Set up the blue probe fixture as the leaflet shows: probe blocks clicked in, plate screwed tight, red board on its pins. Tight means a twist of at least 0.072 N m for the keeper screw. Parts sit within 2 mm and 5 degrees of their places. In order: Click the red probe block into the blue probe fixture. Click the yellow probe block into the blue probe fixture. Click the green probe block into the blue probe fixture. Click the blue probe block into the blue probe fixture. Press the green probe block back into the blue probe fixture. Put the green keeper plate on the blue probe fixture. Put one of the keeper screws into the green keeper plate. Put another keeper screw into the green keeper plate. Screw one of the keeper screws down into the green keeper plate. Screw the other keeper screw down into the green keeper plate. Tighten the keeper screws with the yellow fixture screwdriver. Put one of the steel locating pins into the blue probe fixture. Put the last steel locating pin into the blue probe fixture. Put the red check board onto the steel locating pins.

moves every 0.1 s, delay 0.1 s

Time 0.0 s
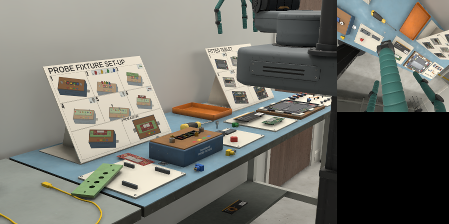C513 R566518646512599506440502580128e569428586

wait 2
R500500499
R499500499 B500499500
R498500499 B500498500
R498500498 B500497500
R499500498 B500497500
R498500497 B500496500
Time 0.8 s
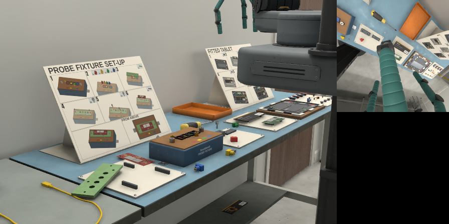C513 R566518646512599506440502580128e569428586

R497500496 B500496500
R497500496 B500495500
R497500496 B500494500
R496500495 B500494500
R496500495 B500494500
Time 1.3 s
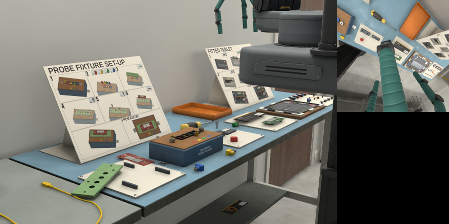C513 R566518646512599507440502580128e570427587

R495500494 B500493500
R495500494 B500492500
R495500494 B500491500
R495500493 B500491500
R494500492 B500491500
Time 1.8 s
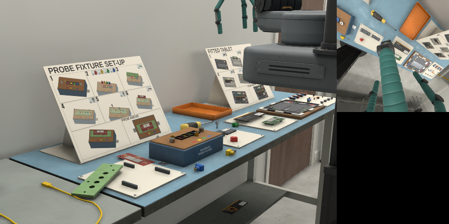C513 R566518646512599506440502580128e571426587

R494500492 B500490500
R493500492 B500489500
R494500492 B500489500
R494500492 B500489500
R493500490 B500488500
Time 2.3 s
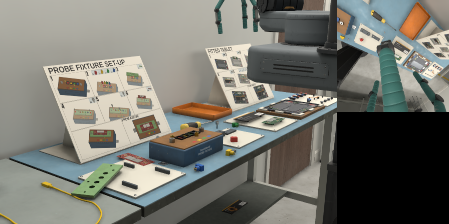C513 R566518646512599507440502580128e574425588

R492500490 B500488500
R492500490 B500487500
R492500490 B500487500
R492500490 B500486500
R491500489 B500486500
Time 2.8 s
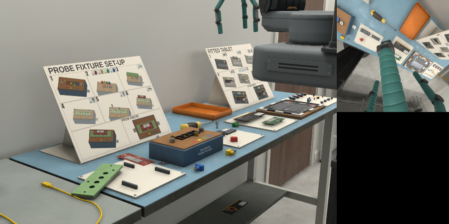C513 R566518646512599507440502580128e576424589

R491500489 B500486500
R491500489 B500486500
R491500488 B500485500
R491500488 B500484500
R491500488 B500484500
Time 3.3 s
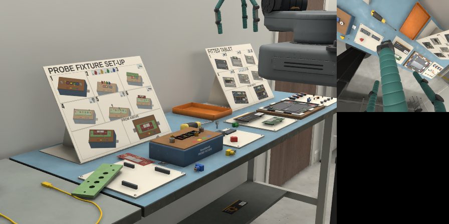C513 R566518646512599507440502580128e579423591

R491500488 B500484500
R490500487 B500484500
R489500487 B500484500
R490500487 B500483500
R490500487 B500483500
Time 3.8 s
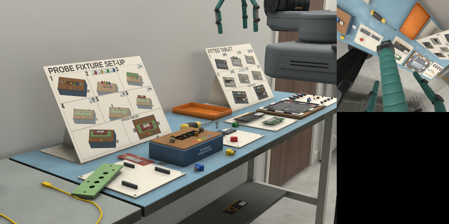C513 R566518646512599507440502580128e583423593

R490500487 B500483500
R490500486 B500483500
R489500486 B500483501
R489500486 B500482501
R489500486 B500482500
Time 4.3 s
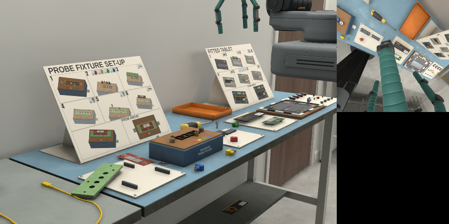C513 R566518646512599507440502580128e587422596

R489500487 B500482500
R490500487 B500483500
R489500486 B500482500
R489500485 B500482500
R489500486 B500482500
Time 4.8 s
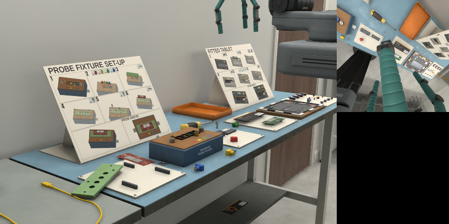C513 R566518646512599507440502580128e592422599

R490500486 B500483500
R490500486 B500483500
R489500486 B500482500
R489500486 B500482500
R490500487 B500482500
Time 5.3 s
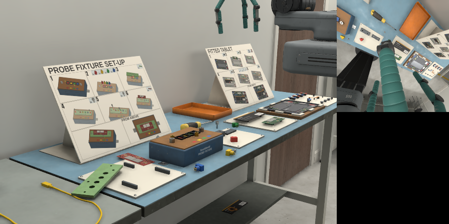C513 R566518646512599507440502580128e596422603

R490500487 B500483500
R489500486 B500483500
R489500487 B500483500
R490501487 B500483500
R491501488 B500484500
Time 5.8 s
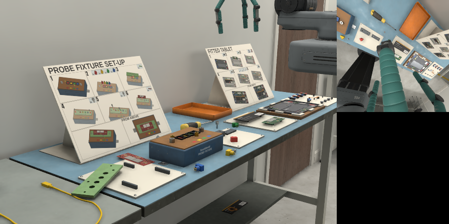C513 R566518646512599507440502580128e600422607

R490500487 B500484500
R490500487 B500484500
R490500487 B500484500
R491500488 B500484500
R491500488 B500485500
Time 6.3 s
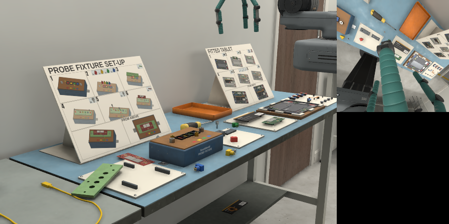C513 R567518646512599506440502580128e603422611

R491500489 B500485500
R491500489 B500486500
R492500489 B500486500
R492500489 B500486500
R492500490 B500486500
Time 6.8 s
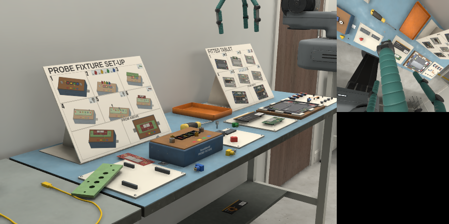C513 R567518646512599506440502580128e605422616

R492500490 B500487500
R492500490 B500488500
R492500490 B500488500
R493500491 B500488500
R494500492 B500489500
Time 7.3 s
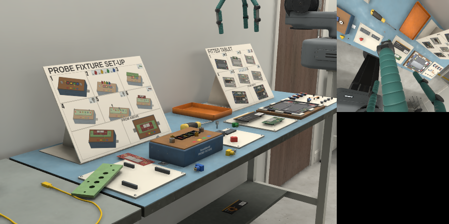C513 R567518646512599506440502580128e607422619

R494500492 B500490500
R493500491 B500490500
R494500492 B500490500
R495500493 B500491500
R495500494 B500491500
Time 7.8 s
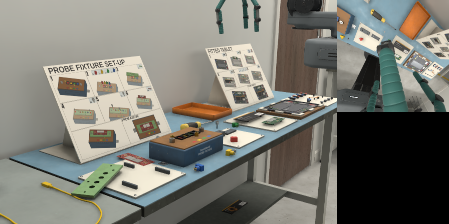C513 R567518647512599506440502580128e609422622

R495500494 B500492500
R495500494 B500493500
R496500495 B500493500
R496500495 B500493500
R497500496 B500494500
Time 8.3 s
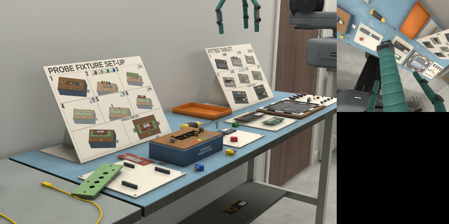C513 R567518647512599506440502580128e610422625

R497500496 B500495500
R497500496 B500496500
R497500496 B500496500
R498500497 B500497500
R499500498 B500497500
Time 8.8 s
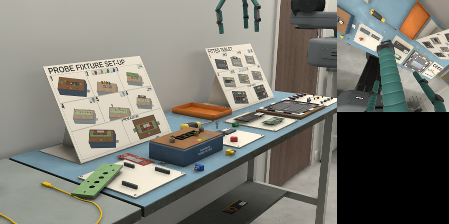C513 R567518647512599506440502580128e610422626

R499500499
R499500499 B500499500
R499500499
hold
hold
